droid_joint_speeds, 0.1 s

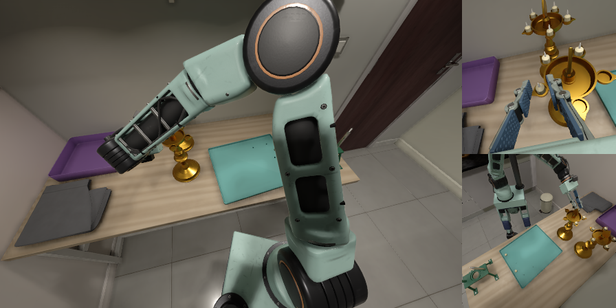R joints -28 35 59 113 -101 60 -65, 338 528 1070, 68 38 -62, 49 -87 0, 31. Torso joints 374. Base. Camera -6 151 1503, 61 13 -78, 21 -98 0

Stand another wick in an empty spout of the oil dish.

[0.04, -0.14, 0.08, 0.09, 0.12, 0.00, 0.00, 0.77, 0.000, 0.000, 0.000, 0.00]
